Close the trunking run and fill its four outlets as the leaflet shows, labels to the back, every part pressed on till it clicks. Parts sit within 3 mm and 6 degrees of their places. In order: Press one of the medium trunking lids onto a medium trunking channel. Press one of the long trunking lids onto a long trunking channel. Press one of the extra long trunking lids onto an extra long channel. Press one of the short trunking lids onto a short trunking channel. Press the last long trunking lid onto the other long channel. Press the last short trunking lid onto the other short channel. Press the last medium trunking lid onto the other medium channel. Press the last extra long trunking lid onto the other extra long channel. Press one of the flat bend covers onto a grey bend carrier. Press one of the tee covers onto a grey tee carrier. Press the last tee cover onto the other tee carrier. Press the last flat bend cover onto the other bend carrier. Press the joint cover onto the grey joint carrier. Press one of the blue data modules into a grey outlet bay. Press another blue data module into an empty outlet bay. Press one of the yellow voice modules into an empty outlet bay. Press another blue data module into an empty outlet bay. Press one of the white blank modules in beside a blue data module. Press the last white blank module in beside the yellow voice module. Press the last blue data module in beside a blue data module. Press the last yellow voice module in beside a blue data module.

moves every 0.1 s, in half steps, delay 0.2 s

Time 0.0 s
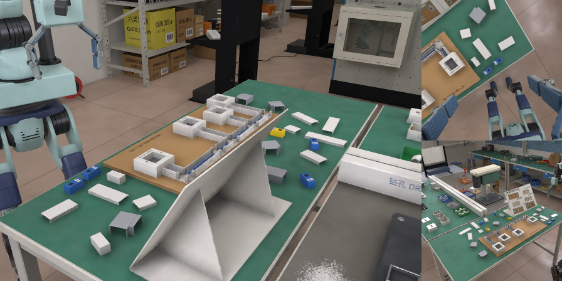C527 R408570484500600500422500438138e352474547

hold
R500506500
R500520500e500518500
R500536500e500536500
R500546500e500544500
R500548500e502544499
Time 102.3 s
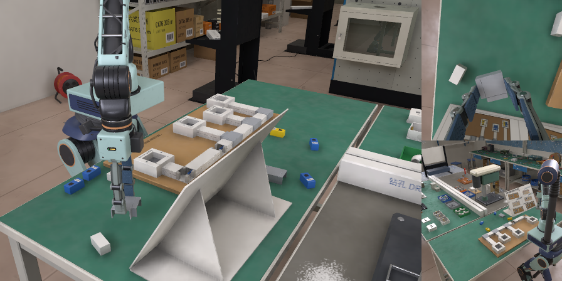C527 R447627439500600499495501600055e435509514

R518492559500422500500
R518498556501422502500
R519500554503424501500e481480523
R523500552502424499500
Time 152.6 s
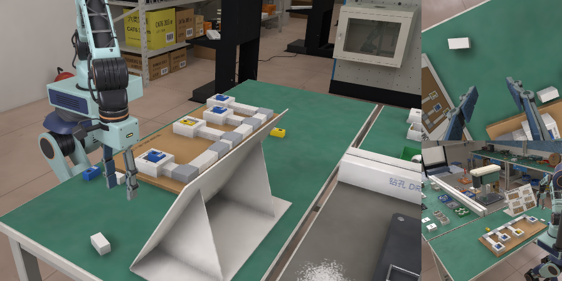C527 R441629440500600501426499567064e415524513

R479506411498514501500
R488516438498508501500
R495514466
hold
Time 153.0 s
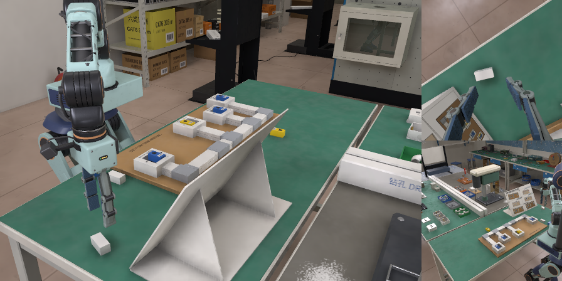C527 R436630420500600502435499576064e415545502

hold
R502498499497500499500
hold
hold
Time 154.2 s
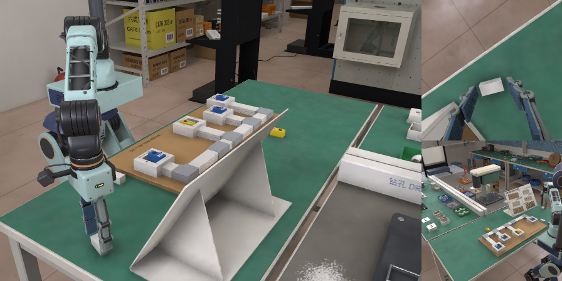C527 R435642417500600500436500577064e415550500

R500500500500500500473
hold
hold
hold
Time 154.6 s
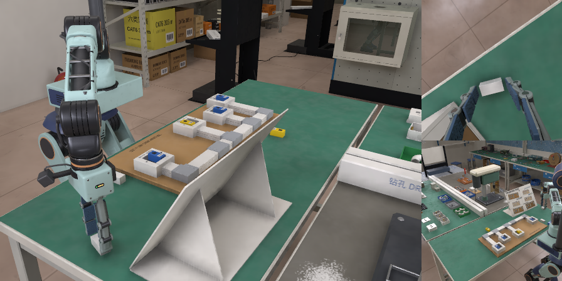C527 R435642417500600500436500577050e415550500

hold
hold
R500494500
R501468502500498500500
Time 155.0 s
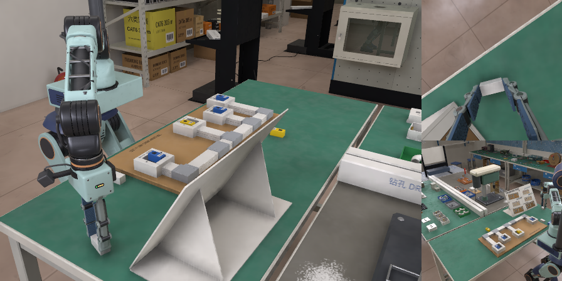C527 R435642417500600500437500577047e415550500

R502438511500496500500
R508422539500488500500e492416530
R516424569500482500500
R523448597500478500500
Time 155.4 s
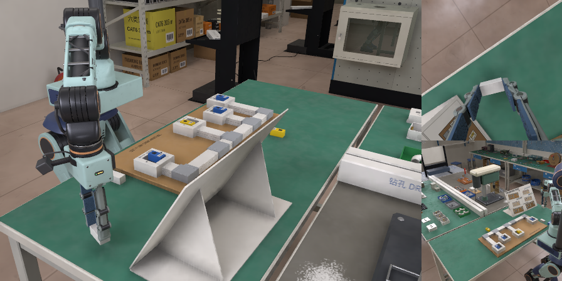C527 R436631421500600500433500575047e414540504

R527480616503476501500
R528498625503474501500
R528498625503476501500
R527500623503480501500
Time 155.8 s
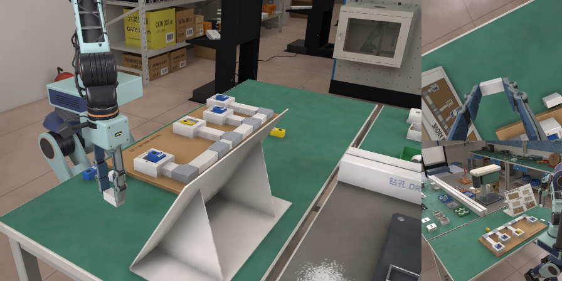C527 R441624444500600499421501562047e414516519

R527500623503486501500
R527500623503492501500
R526500621e498458561
R527502620e497462559
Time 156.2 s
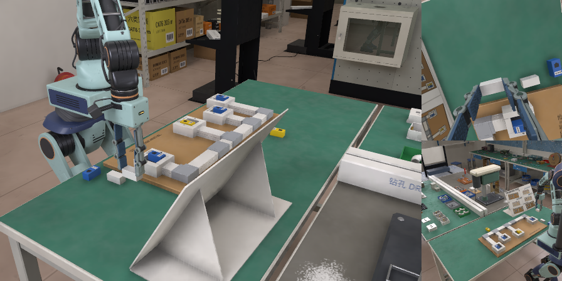C527 R447624471500600498415501552047e414503535

R526500614e501468557
R518506589e502480540
R511514560
R506512527
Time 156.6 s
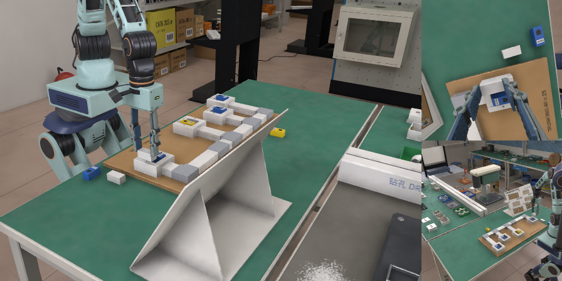C527 R452625494500600499415501552047e414495547

R502504508
hold
hold
R501504497
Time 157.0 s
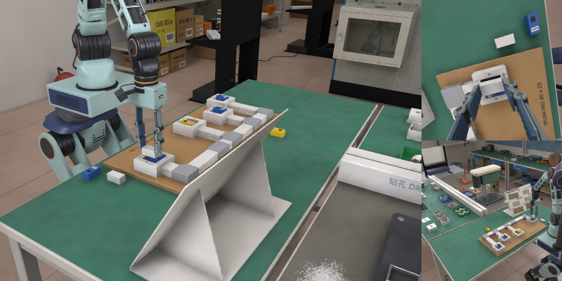C527 R453626498500600500415500552047e414495548

R501510497502500499500
R500518500
R500524500
R500528500
R500528500
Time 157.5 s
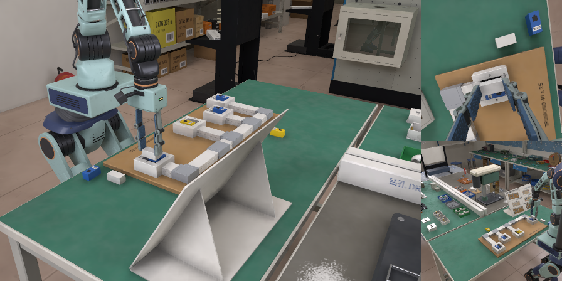C527 R453629498501600501415500552047e415497546

R500526500
R500522500
R501518502
R501516502
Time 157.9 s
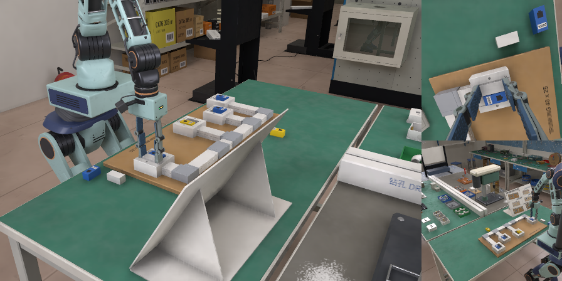C527 R453634498500600500415500552047e417498543

R501506502
R501494502
R501492502
hold
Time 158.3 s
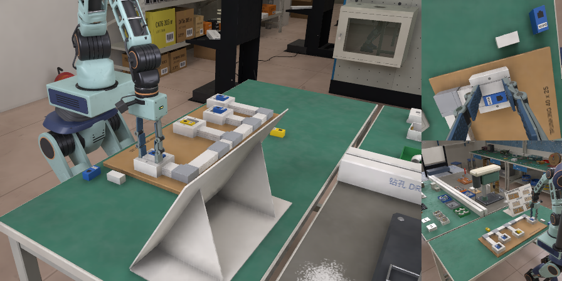C527 R453634498500600500415500552047e417498544

hold
R501492502500500500516
hold
hold
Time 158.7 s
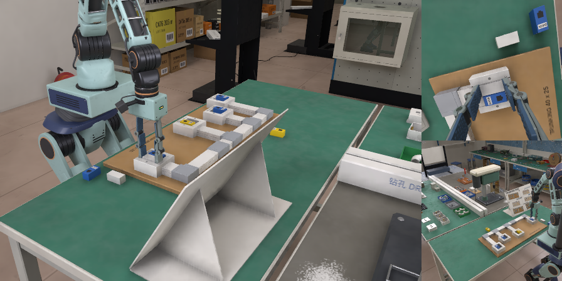C527 R453634498500600500415500552050e417498544

R499500498
R487492494
R469478486
R439476475500498500500
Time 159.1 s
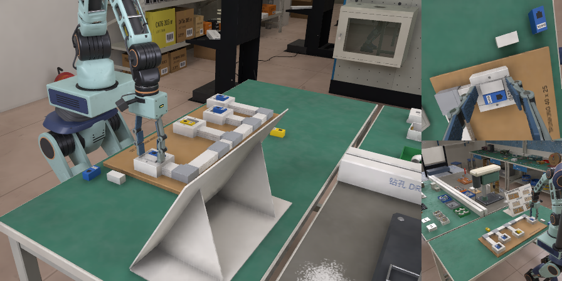C527 R452632497500600500415500552064e416497545

R406488461500496500500
R400502458500496500500
R424514468
R457516481
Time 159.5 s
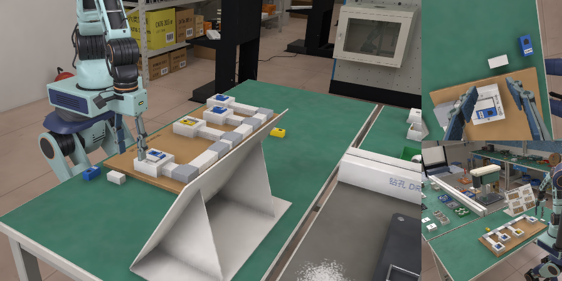C527 R435629490501600500414501551064e408495545

R483508491
R496500498
hold
hold
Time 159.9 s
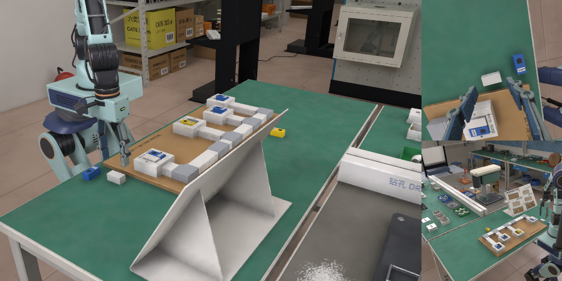C527 R429631488500600500414500550064e406496542

R500526500
R499552498
R498554501
R498536501
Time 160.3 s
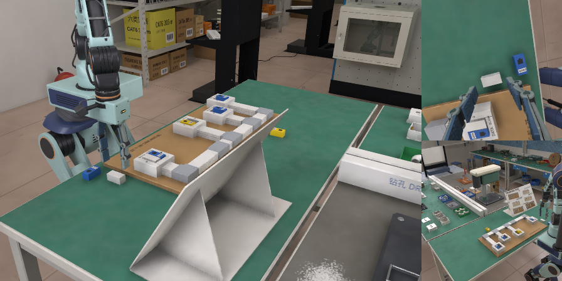C527 R429637487500600500414500550064e408499539

R501518502
hold
hold
hold
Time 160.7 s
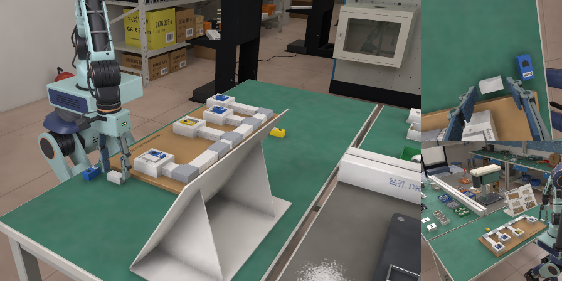C527 R429642488500600500414500550064e409501536

R500500500500500500473
hold
hold
hold
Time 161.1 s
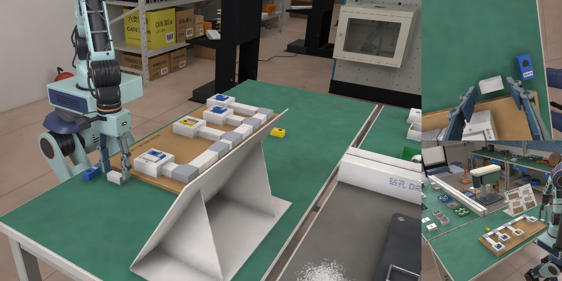C527 R429642488500600500414500550055e409501536

hold
hold
R501482502e490492510
R502452503e484478532
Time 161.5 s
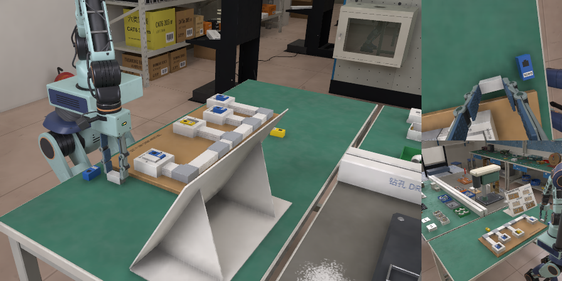C527 R429642488500600500414500550047e409501536

R516428516e488468555
R541420539e496464569
R564436563
R580466579501502502500
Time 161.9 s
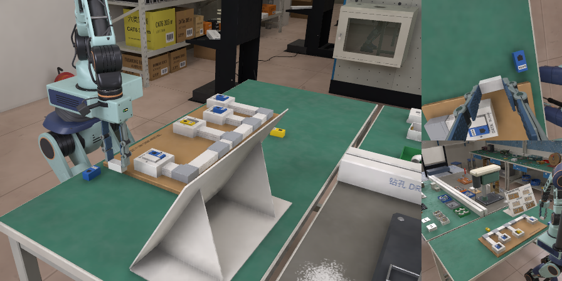C527 R433628492500600500414501550047e407495547

R588492590
R586500594
R580500595
R577500601
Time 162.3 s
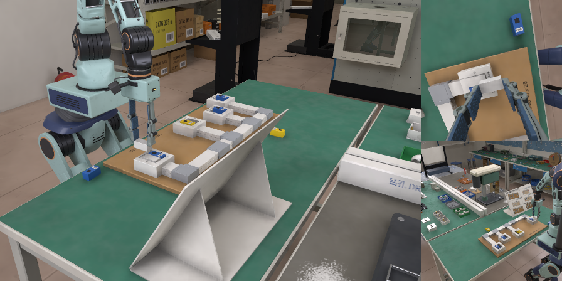C527 R451624510499600499414500551047e411491557

R571502607
R561500610
R554500614502502499500
R546500617
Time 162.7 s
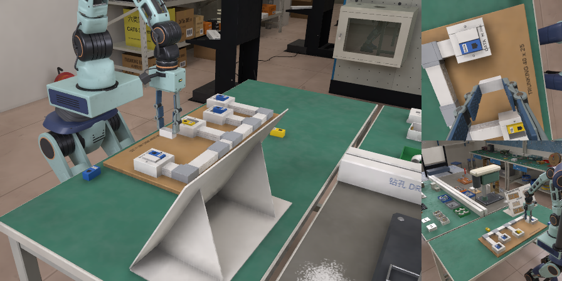C527 R467624534499600499414500551047e416490565

R543500619
R540500618
R533504601e515502514
R524512574502500499500
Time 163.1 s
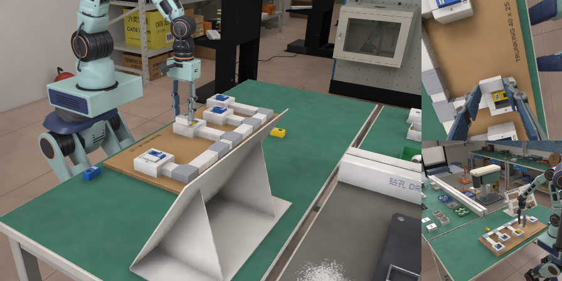C527 R477624559499600499415500552047e419489572

R515512542
R507506517
R502500503
hold
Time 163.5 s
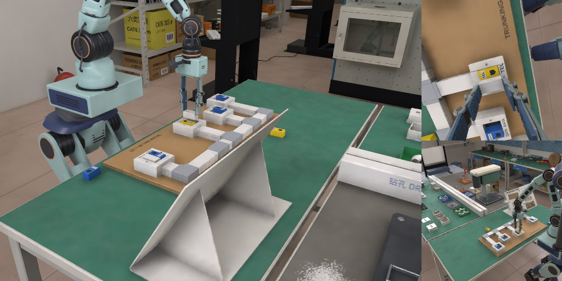C527 R480626570500600500415500552047e422490573

hold
R502506499500502500500
R503514501
R503522501
R501526502
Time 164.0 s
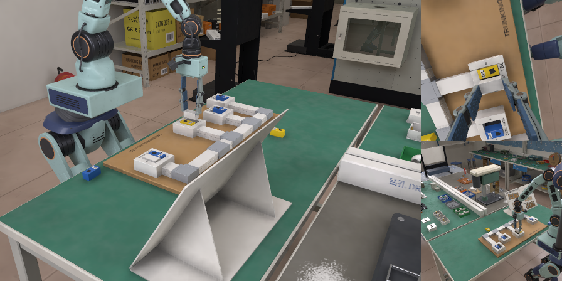C527 R480627570500600500415500553047e423491572

R500528500
R500526500
R500524500
R498520501
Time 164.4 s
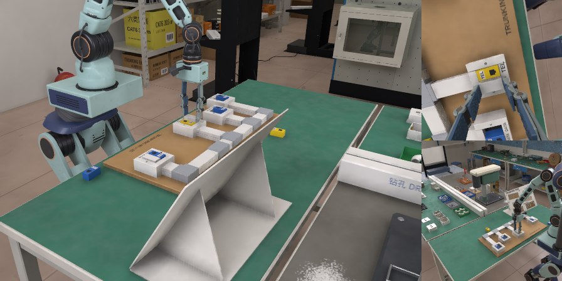C527 R481633571500600500415500553047e428493571

R500518500
R500516500500500500500
R500508500
R500498500
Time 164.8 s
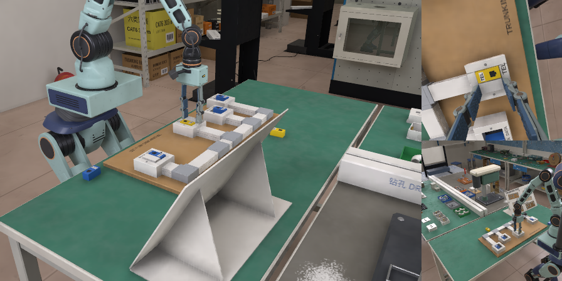C527 R481634571500600500415500553047e428493571

R500496500
hold
hold
R500496500500500500516
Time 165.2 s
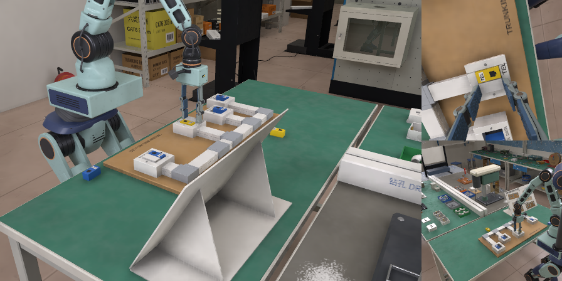C527 R481634571500600500415500553047e428493571

hold
hold
hold
hold
hold
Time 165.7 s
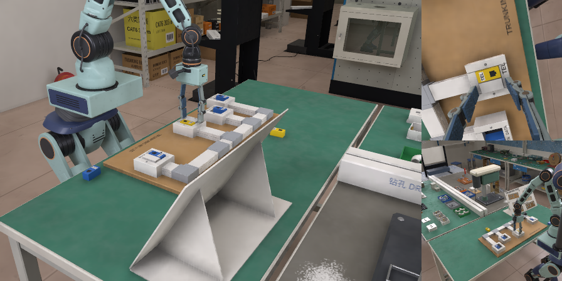C527 R481633571500600500415500553064e428493571

R493492492500498500500
R481478479500492500500
R461474453500480500500
R442486423500466500500
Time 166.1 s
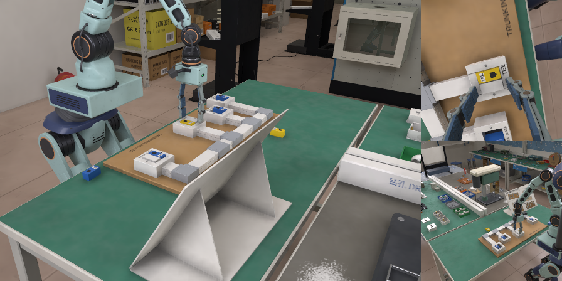C527 R479631569501600500414500551064e424491571

R434498404501454502500
R434500397501446502500
R432500398500442500500
R427500401498438501500
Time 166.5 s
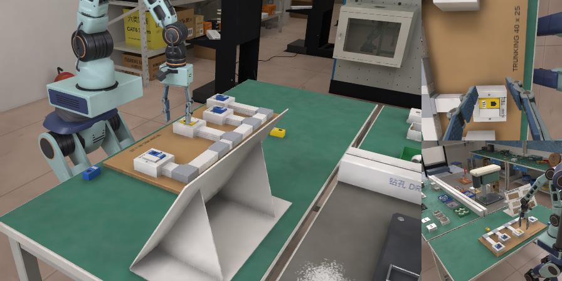C527 R465629549501600501402500520064e415489567

R421500402498436501500
R419500406498436501500e464500470
R414500411498436501500e463502471
R408500417498436501500
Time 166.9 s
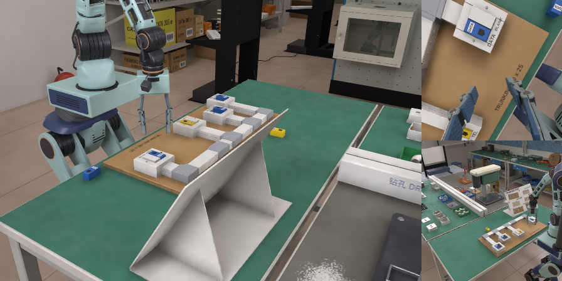C527 R448629528501600501403501474064e407489561

R407500422498436501500
R402500422498436501500
R406500420498440501500
R412500415498446501500
